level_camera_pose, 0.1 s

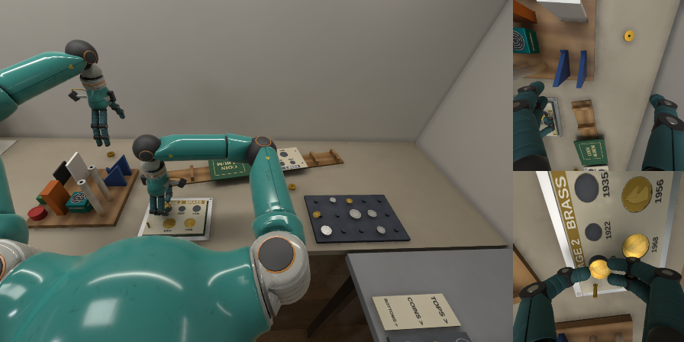R -258 620 472, 1 100 -2, -3 -2 -100, 21, tips 0 -19 129, 12 19 131, -12 19 131. L -459 463 671, 0 100 0, -6 0 100, 126, tips 0 83 140, 12 -82 142, -12 -82 142. Base. Camera 651, 4 68 73, 100 -6 0
R435655368501600498497498400021t500500500i500500500m500500500 L385616418500600500494500600126t500500500i500500500m500500500 B500500500

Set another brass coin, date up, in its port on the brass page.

R435655368500600498497498400006t500504498i500498499m500497499
